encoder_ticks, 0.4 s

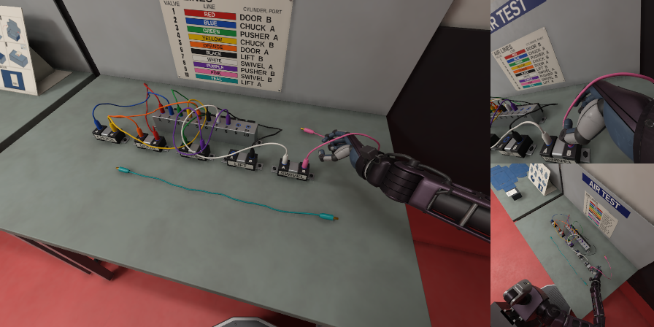R joints 47 71 -68 114 8 -20 134, 532 -191 114, 38 78 -50, 92 -39 9, 16, tips 14 20 90, 14 59 92, 6 37 62, -8 34 55, -18 32 50. Torso joints 673. Base. Head 0 50. Camera 127 -4 530, 64 0 -77, 0 -100 0
2588,2856,1272,3347,2142,1826,3571,16,14,20,90,14,59,92,6,37,62,-8,34,55,-18,32,50,673,0,0,2048,2048,2616

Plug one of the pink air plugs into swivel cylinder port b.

2887,2878,1159,3384,2604,1665,3196,16,14,19,91,14,59,92,6,37,62,-8,34,56,-17,33,49,674,0,0,2048,2049,2617
